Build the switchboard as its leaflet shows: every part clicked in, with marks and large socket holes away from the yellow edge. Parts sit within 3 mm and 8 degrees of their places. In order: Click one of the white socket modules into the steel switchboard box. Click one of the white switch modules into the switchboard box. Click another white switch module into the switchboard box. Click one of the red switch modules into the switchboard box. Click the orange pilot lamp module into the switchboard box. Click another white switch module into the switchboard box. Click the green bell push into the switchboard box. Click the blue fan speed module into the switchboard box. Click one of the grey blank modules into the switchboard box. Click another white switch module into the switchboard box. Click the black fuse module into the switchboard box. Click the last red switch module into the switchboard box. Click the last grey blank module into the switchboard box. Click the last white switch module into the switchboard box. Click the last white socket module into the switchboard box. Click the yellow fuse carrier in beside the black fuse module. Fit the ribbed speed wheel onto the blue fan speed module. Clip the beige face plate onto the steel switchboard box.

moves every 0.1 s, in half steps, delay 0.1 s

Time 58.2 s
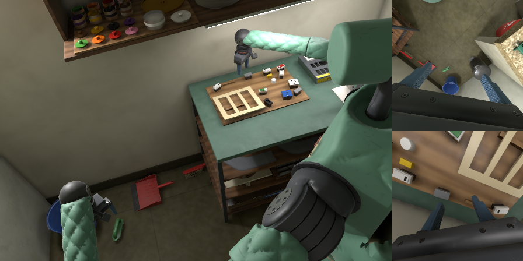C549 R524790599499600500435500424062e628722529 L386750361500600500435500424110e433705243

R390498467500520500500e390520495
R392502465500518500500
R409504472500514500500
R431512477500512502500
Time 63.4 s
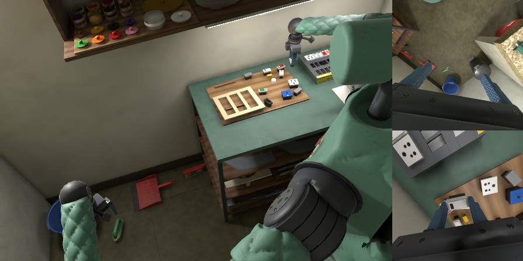C549 R607788609500600500508500400045e689685521 L386749361500600500435500424110e433706244

R613500515500478500500
R595506512502482500500
R572512509502486500500
R542516504500492500500
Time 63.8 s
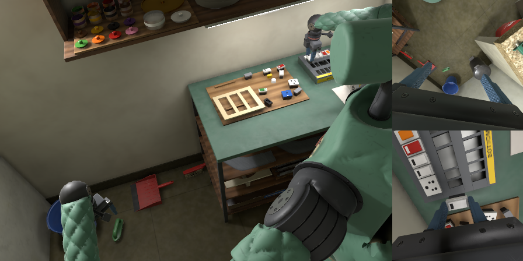C549 R632790613500600501525501403045e694676519 L386749361500600500435500424110e433706244

R514518499
R502510498
hold
hold
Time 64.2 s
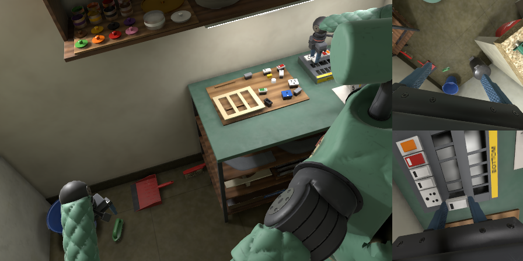C549 R634793614500600500526500403045e694678519 L386749361500600500435500424110e433706244

hold
hold
R500496496
R498496496
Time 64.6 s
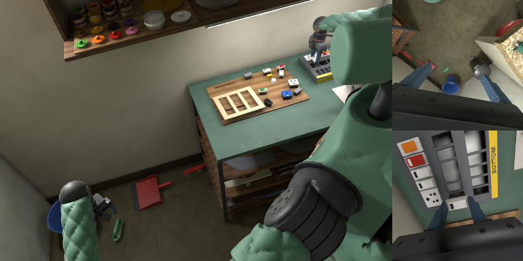C549 R634793614500600500526500403045e694678519 L386749361500600500435500424110e433706244

R498496494
R498494494
hold
hold
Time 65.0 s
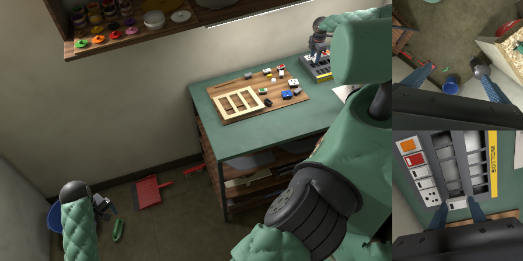C549 R633793613500600500526500403045e694677519 L386749361500600500435500424110e433706244

hold
R502506500500498500500
R500514502500496500500
R500520500
